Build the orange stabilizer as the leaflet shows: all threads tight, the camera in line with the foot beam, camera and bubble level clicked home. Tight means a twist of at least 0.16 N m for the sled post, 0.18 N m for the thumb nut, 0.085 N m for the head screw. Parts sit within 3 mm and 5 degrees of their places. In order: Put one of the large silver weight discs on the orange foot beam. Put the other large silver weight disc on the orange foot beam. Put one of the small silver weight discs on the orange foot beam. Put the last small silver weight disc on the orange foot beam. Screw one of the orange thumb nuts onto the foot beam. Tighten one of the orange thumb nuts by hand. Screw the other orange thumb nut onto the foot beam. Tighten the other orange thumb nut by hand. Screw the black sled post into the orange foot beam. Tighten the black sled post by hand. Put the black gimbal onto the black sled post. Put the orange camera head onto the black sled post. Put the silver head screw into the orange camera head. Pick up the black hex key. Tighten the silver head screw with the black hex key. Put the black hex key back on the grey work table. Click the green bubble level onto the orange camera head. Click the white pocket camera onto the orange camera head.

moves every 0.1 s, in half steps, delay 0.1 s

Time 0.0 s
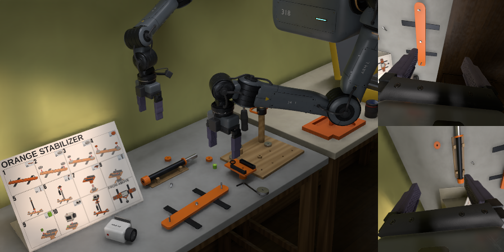C527 R459704677500600500565500424094e491606736 L522701597500600500564500424094e610665593

hold
R513500481
R535500449
R548500428
R551500425
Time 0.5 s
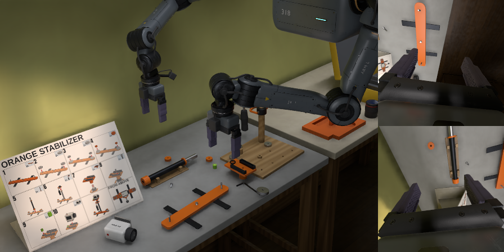C527 R465704668500600500565500424094e489610732 L522701597500600500564500424094e610665593

R549500426e481520451
R549500424e473504442
R549500424e472498438
R550500428e473496434
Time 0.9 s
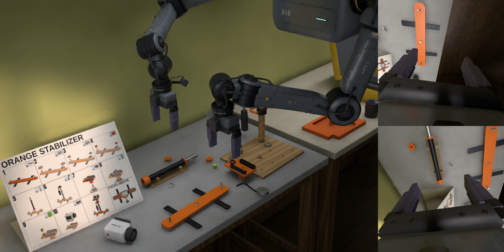C527 R476704651500600500565500424094e484613719 L522701597500600500565500424094e610665593

R537500448e480494449
R514500477
R502500498
hold
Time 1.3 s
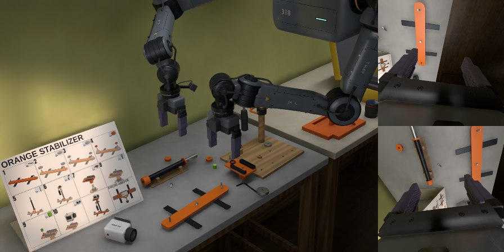C527 R480704644500600500565500424094e481612713 L522701597500600500564500424094e610665593

hold
B499500494
B497498479
B495497462
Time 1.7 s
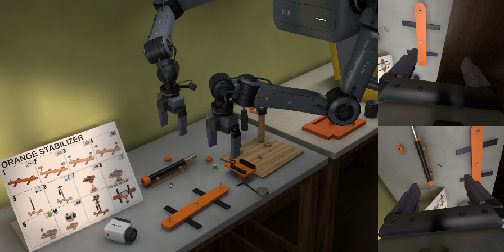C527 R481704647500600500563500422094e483612717 L521701600500600500562500422094e609665593

B493496452
B493496454
B495497467
B498499486
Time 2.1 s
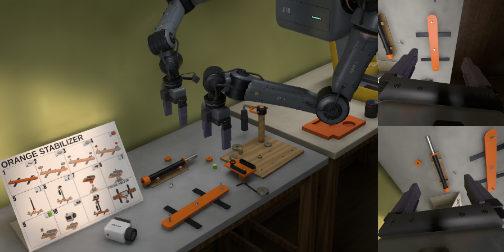C527 R483704668500600500551500414094e494612735 L516701616500600500551500414094e602665596

B500500498
B500500500
B500500497
B499500495
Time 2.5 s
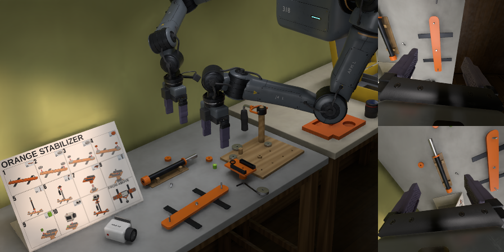C527 R483704668500600500551500414094e495612736 L516701615500600500551500414094e602665596

B499500493
B499499492
B499499491
B498499489
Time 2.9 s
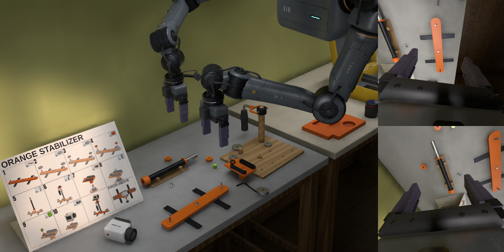C527 R483704672500600500549500413094e497612739 L515701618500600500549500413094e601665597

B498499488
B498499488
B498499487
B498499485
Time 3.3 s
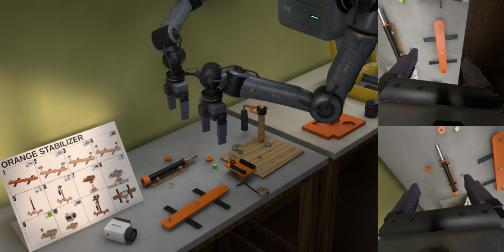C527 R485704678500600500545500411094e501612744 L514701623500600500545500411094e599665598

B498499484
B498499484
B498498484
B498498483
